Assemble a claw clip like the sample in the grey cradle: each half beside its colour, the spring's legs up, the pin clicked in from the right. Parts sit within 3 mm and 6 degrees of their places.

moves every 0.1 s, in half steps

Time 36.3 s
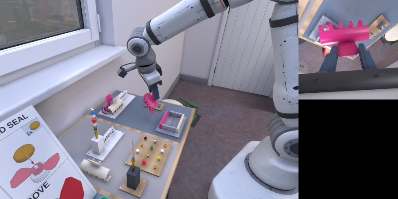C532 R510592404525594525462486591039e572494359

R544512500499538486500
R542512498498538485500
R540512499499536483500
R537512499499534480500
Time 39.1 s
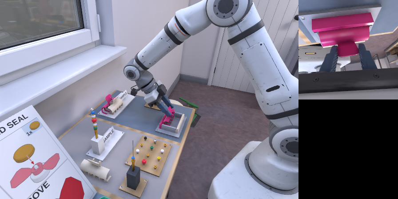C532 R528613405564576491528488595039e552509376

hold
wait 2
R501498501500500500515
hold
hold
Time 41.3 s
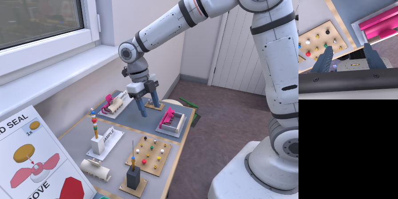C532 R505601387528595488568490573060e563499363

R457490441511532521500
R455488439509532519500
R455488439509532517500
R455490439508534515500
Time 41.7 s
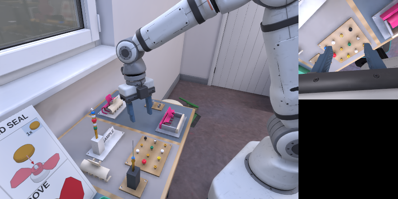C532 R496599375513599490584495555060e567496357

R454490438508536515500
R452488439508536515500
R451490438508536512500
R450492440506536511500
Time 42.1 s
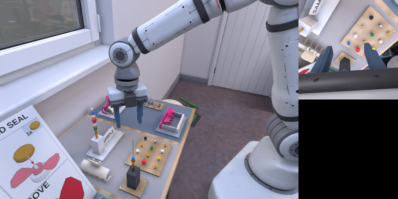C532 R486597362501600494595501532060e567495351

R448494438506536511500
R447496440505536510500
R448500441505538507500
R448506447505538507500
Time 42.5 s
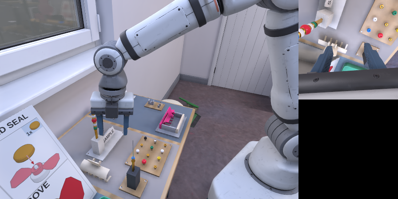C532 R476596349494600498600506506060e563497347

R452516452505538507500
R456522459503538506500
R462532467501538501500
R467538474500538503500
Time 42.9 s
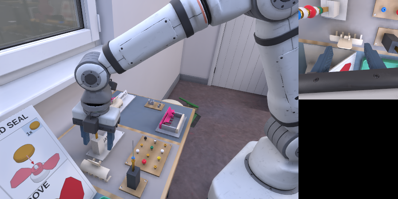C532 R467600341491600503597509480060e555501342

R475540483500534503500
R484532491500526503500
R493518496499514501500
R497506500
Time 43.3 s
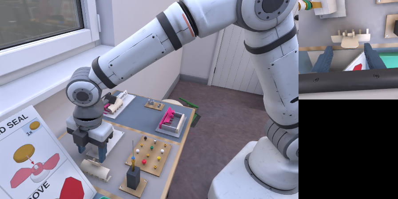C532 R463607338490599504592511462060e550504341

hold
hold
R501508496500498500497
R503516494500498500497
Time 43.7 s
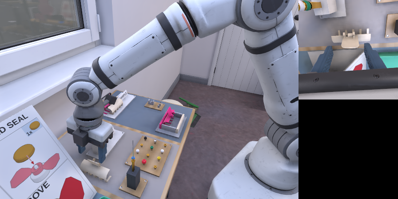C532 R463607338490599504592511462058e550504341

R501526496
R500528500
R499528501
R497524500
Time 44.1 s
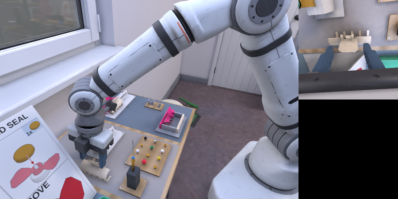C532 R463613338490599504592510462057e548506341

R497516500
R499510501
R500504500
hold
